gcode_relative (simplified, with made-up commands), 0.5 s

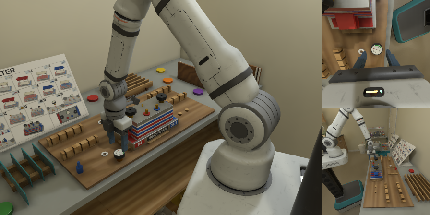R 480 -110 84, 0 0 -100, -94 33 0, 57. Base. Camera 55 580 703, 31 -81 -50, -93 -36 1

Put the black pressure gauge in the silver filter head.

G91 G1 X0.9 Y-0.1 Z-2.1
